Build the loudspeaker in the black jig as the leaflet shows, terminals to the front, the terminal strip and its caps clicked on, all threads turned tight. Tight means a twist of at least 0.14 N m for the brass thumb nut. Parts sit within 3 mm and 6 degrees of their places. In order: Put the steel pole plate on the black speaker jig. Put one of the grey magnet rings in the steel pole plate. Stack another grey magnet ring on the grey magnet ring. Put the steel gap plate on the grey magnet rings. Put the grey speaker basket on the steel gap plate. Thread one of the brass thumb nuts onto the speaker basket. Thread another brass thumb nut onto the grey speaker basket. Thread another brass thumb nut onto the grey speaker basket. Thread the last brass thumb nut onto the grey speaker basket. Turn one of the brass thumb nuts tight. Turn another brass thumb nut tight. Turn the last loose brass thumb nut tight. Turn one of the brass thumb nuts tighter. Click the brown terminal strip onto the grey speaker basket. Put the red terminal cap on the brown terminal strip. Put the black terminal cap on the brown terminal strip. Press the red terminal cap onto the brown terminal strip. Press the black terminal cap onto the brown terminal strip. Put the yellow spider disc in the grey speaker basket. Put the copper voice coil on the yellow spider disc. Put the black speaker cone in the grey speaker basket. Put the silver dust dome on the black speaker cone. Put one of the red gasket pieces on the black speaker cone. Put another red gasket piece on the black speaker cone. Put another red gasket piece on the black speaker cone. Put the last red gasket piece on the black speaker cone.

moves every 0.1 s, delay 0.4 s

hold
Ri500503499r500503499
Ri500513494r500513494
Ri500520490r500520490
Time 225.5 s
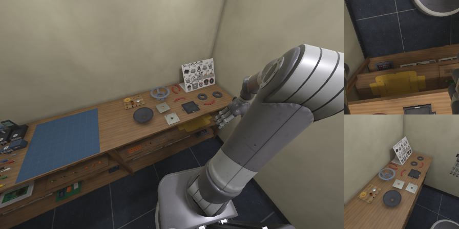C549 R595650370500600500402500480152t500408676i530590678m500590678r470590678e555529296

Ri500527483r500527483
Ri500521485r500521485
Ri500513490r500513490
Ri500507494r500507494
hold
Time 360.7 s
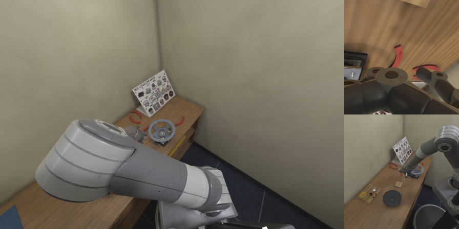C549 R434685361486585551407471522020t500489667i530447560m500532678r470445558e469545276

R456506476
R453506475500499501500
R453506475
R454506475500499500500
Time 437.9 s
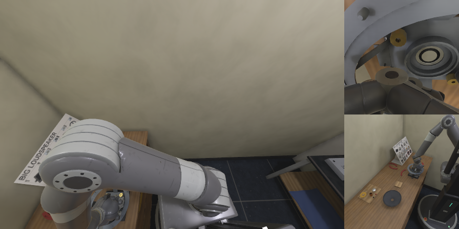C549 R426699270507592537400505508040t500530622i530447561m500594675r470445558e463551275

R502496517t500500499
R500491510t500500502
R499486500t500500502
R497486489t500500499
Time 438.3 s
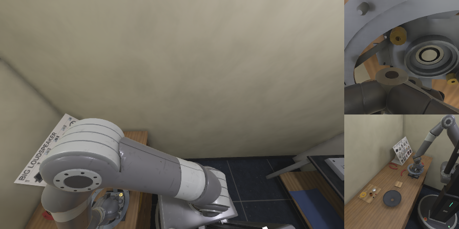C549 R426699272507592538400505508042t500530623i530447561m500596674r470445558e464551276

R493492478t500499498
R491498477t500500499
R495500487t500500502
Rt500501502
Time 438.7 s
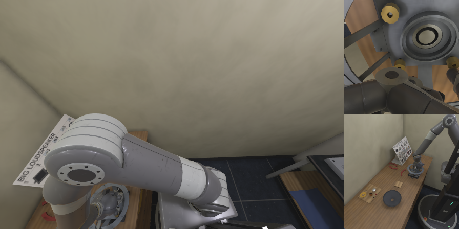C549 R425695274510592538401505514021t500530624i530447561m500574681r470445558e465549276

R501499502t500500499
Rt500499498
R497503501t500499500
R490509501t500500502
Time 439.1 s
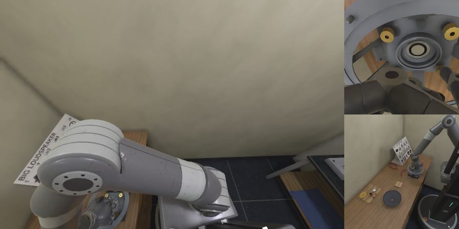C549 R422694267511592538401506514018t500530623i530447561m500571682r470445558e463550273

R488512502t500501502
R493509502t500500499
R503505502
R514503504t500500499
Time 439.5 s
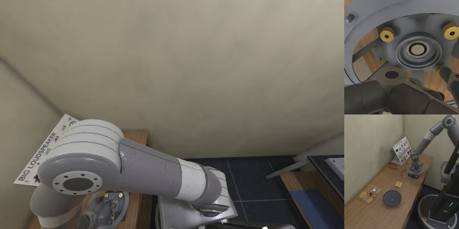C549 R421695267511592538401506514018t500529622i530447561m500571682r470445558e461552274

R519503506t500501501
R520503508t500501501
R518503511t500500499
R515503514t500499499
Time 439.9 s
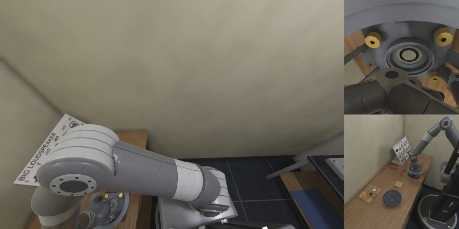C549 R420698268511592538401506514020t500530622i530447561m500573682r470445558e460553274

R512502514t500499500
R510502513t500500502
Rt500501501
R508501511t500500499
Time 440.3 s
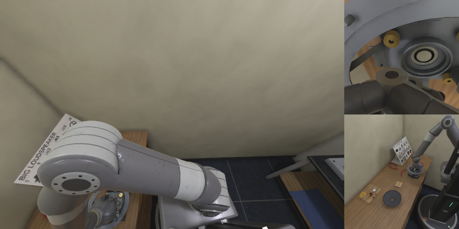C549 R426699270508592537401504510038t500530622i530447561m500592676r470445558e463551275

hold
R508501512t500499500
R507501515t500500502
R505499516t500501501
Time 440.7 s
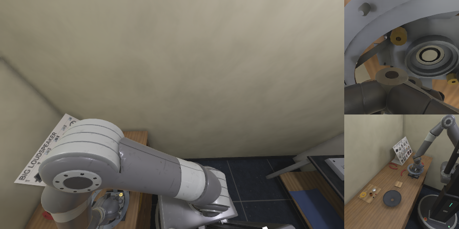C549 R426699271507592537400505507041t500530624i530447561m500594675r470445558e463551275

R501496513t500500499
R500491506
R499486498t500500499
R497486488t500501502
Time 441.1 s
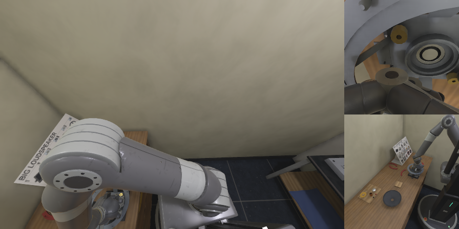C549 R426699272507592538400505508044t500529623i530447561m500597673r470445558e464550276

R492492478t500501502
R491498477t500500499
R495500488t500499498
Rt500499500
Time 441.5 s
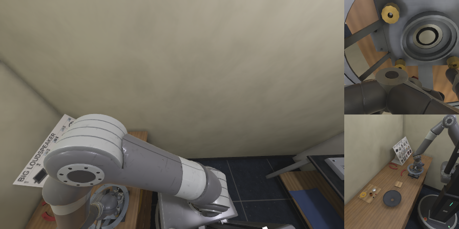C549 R425694273510592538401505514019t500530622i530447561m500573682r470445558e465549276

Rt500500502
R501500501t500501502
R497503501t500500499
R490508502
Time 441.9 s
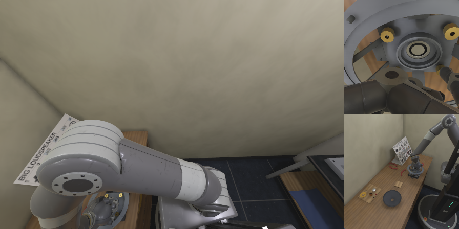C549 R422694267511592538401506514017t500530622i530447561m500571682r470445558e463550273

R488511502t500500499
R493510502t500500501
R503506502
R514503504t500500499
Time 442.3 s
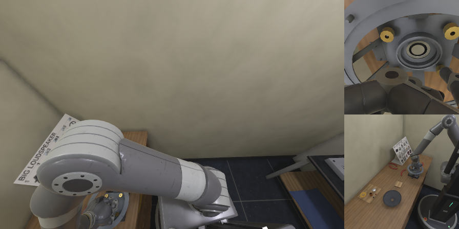C549 R421695267511592538401506514017t500530623i530447561m500571682r470445558e461552273

R519502506
R520503508t500499500
R518503510t500500502
R515503511t500500502
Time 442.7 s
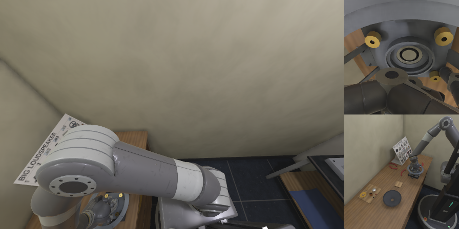C549 R420698268511592538401505514020t500530623i530447561m500573682r470445558e460553273

R513502511t500500499
R510502511
R509501510t500500499
R508501509t500501502
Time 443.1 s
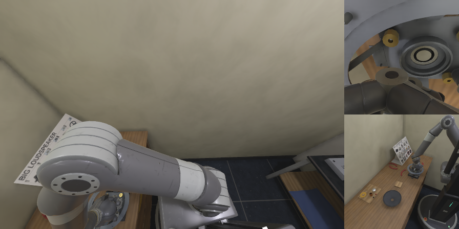C549 R425699270508592537401504511039t500529623i530447561m500592676r470445558e463551274

Rt500501501
R508501510t500500499
R508500513t500499498
R506499515t500499500
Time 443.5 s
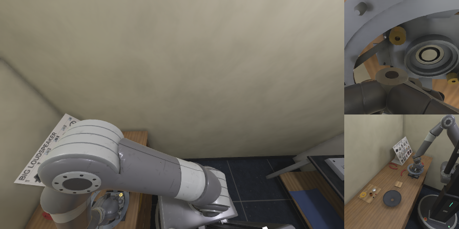C549 R426699270507592537400505509043t500529622i530447561m500596674r470445558e463551274

R502496513t500500502
R499491508t500501502
R499486500t500500499
R498486490
